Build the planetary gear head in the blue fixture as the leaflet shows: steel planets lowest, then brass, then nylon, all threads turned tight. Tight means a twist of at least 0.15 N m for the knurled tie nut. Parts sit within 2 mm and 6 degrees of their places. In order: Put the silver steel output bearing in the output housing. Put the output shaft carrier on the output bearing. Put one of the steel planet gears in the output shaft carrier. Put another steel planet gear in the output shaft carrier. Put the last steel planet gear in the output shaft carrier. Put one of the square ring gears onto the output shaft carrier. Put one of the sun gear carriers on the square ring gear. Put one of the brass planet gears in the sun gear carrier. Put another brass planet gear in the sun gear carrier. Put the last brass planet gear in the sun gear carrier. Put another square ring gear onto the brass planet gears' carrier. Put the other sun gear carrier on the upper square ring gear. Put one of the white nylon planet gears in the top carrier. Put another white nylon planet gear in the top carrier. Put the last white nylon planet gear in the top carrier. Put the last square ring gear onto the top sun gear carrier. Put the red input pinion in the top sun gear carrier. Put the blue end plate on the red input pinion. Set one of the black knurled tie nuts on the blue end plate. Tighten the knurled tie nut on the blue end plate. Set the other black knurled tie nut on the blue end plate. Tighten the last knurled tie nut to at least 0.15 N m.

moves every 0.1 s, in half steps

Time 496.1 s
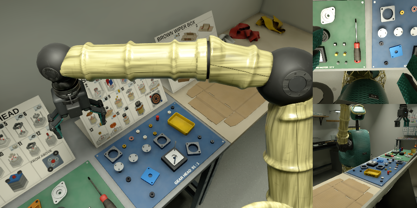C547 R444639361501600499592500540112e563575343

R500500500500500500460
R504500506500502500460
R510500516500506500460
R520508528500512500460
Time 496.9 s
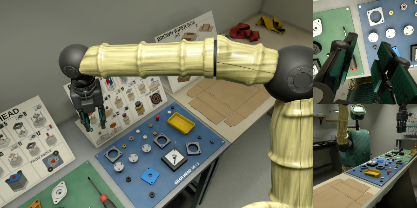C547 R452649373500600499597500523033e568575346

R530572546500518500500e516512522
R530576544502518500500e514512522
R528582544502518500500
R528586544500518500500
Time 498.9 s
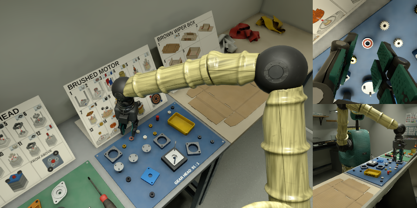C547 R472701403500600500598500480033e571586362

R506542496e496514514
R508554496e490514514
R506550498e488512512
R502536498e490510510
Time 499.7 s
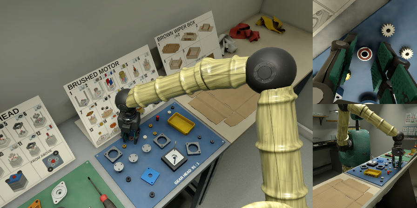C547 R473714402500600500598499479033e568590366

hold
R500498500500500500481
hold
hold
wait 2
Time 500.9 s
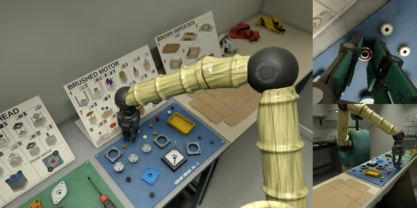C547 R474710403500600500598499479019e569589365

R536438478500496500500e556472476
R554432470500494500500e576468469
R568432462500494500500e586466461
R576434457500494500500e590466457
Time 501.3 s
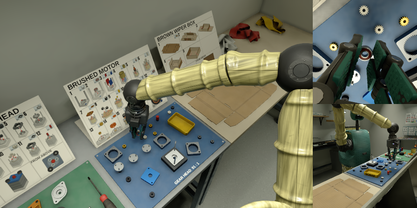C547 R484697397500600500599500483019e584582358

R576442457498494498500e588474459
R576456457498492498500e584482461
R574470457498492498500e582488463
R574484457500494498500e578492467
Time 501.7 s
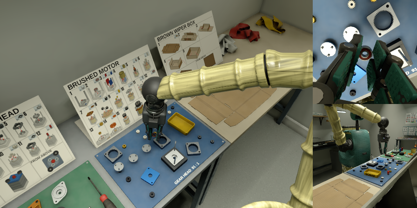C547 R500687388500600500599500488019e603577349

R574494457500494498500
R568502464498494498500
R560504468498494498500
R546506474e550506488
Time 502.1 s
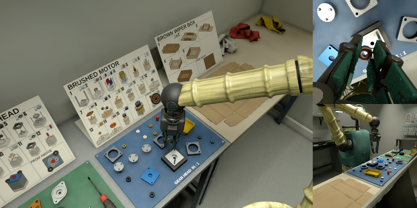C547 R515686380500600500600500493019e618577343

R532506480500498500500e544516504
R516504490500498500500e528514510
hold
hold
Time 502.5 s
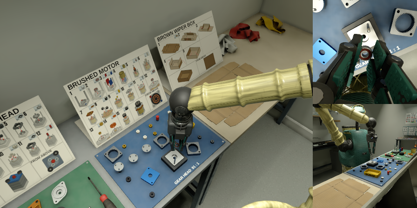C547 R520687377500600500600500494019e624579344

R498498500
hold
hold
R498514498
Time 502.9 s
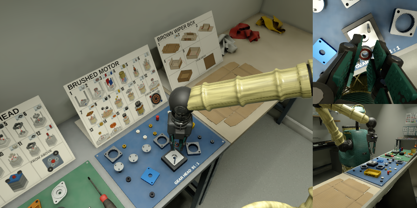C547 R519687377500600500600500494019e624579344

R496532498
R496550498e480506518
R498560498e480508524
R500554498e480508522
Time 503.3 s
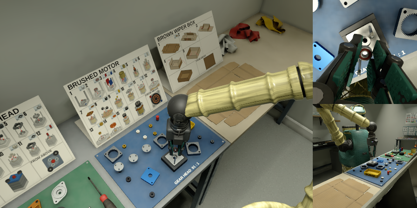C547 R519697377500600500600500494019e620580348

R500534500
R500516498
R500504500
hold
hold
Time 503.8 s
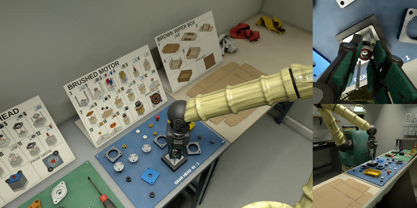C547 R519701377500600500600500494019e618580349

R498512500
R498524500
R498526500
R500520500
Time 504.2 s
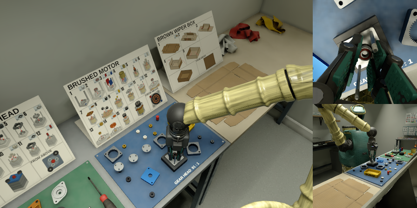C547 R519705377500600500600500494019e616581351

R500512498
R500508498
R500506500
R500504500
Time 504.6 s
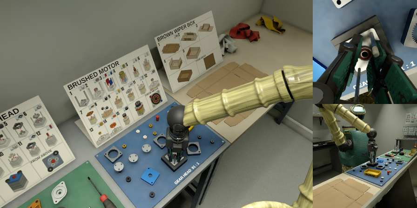C547 R519707377500600500600500494019e615581351

hold
hold
R500500500500500500510
R500500500500500500507
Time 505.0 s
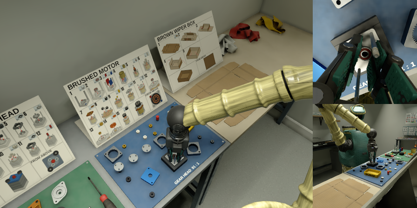C547 R519708377500600500600500494025e615581351

hold
hold
R498494498
R498468498e518500492
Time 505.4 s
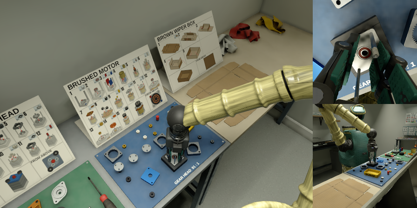C547 R519707377500600500600500494026e615581351

R500436500e532496480
R502416500e538492470
R496414498500500500524e530490468
R478430494e502488478
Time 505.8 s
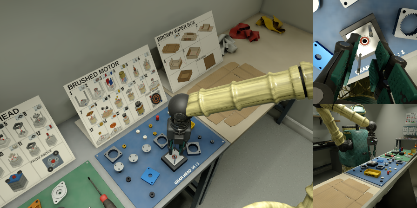C547 R519692377500600500600500494026e622579346

R456448490e474486488
R434474486e442484500
R416492483e420484509
R408508481e408486513
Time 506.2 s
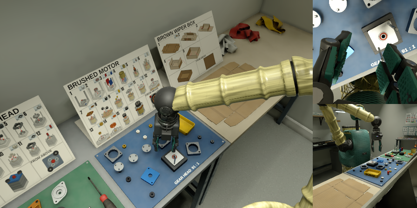C547 R506685374500600500600500494050e611576345

R410518481e406492515
R410528481e404498517
R410534481500502502500e402502517
R410540483e404506515
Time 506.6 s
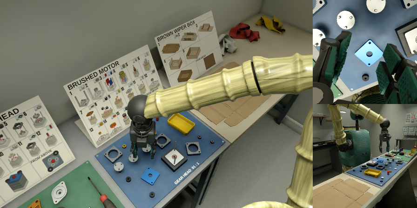C547 R487690370501600500600499493050e590575348

R412540483e404510513
R420538483e412514511
R428534485e424514509
R444524488e442512506
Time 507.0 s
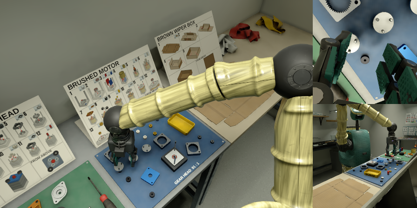C547 R469698366501600500600499493050e571577350

R462514492e460508502
R482506496e482504502
hold
R500500500
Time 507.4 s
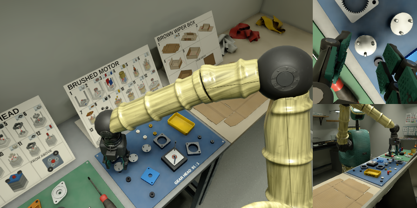C547 R464700365500600500600500493050e565578350

R500500500500500500500
R500502500
R500516502
R502528502500498500500
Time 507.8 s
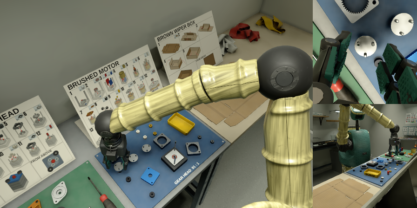C547 R464701365500600500600500493050e565579350

R502530502
R500524502
R500516500
R500512500
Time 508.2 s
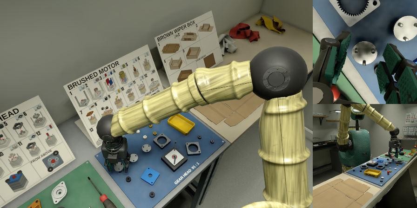C547 R464707366500600500600500494050e562580351

hold
hold
R498498498500500500479
hold
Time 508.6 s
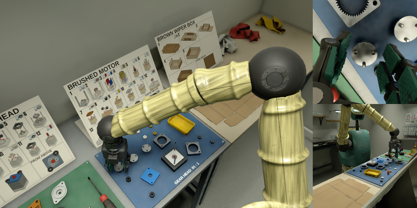C547 R464707365500600500600500494048e562580352

R500500500
hold
hold
hold
R500488500
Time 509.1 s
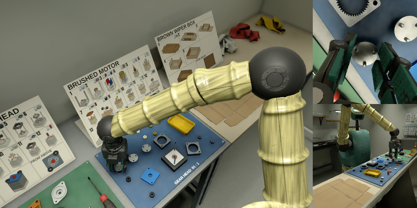C547 R464707365500600500600500494035e562580352

R500474500e516496498
R500460498e522492496
R504452500e526490492
R520446504e542486488
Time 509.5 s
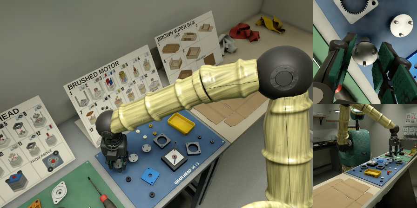C547 R465700366500600500600500494035e566578350

R542444508e562484488
R568444512e582482487
R582446515e596484487
R588452517e600490487
